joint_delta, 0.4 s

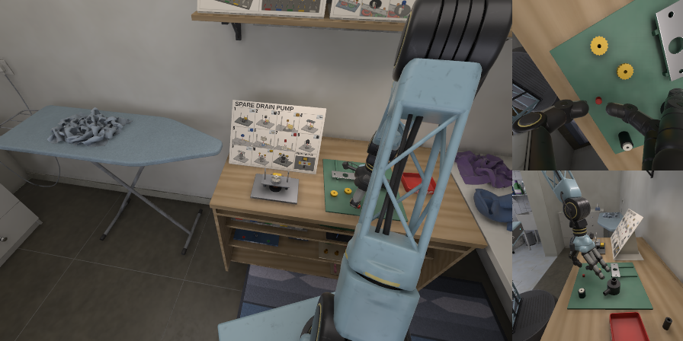R joints 32 34 -8 117 9 30 6, 512 -361 856, 0 0 -100, 61 -79 0, 26, tips 0 -26 158, 30 120 161, 0 23 160, -30 122 159. Torso joints 484. Camera 19 183 1638, 68 -17 -71, -24 -97 0

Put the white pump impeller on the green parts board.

R419463505502476536535520t500490500i500504496m500510500r500502498
